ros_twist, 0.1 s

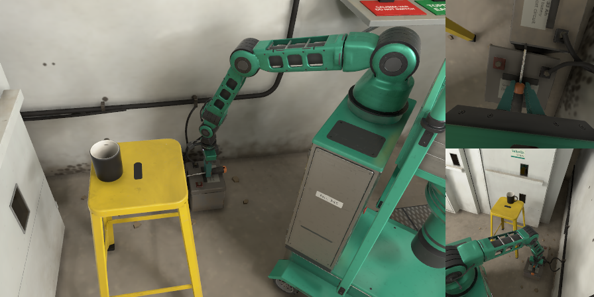R 835 16 178, 0 -1 -100, 74 -67 1, 26. Camera 157 1019 1452, 38 -63 -68, -83 -56 6

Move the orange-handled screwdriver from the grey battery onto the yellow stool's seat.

twist: {linear: {x: -0.011, y: 0.007, z: 0.080}, angular: {x: 0.00, y: 0.00, z: 0.00}}
gripper: {position: 0.000}
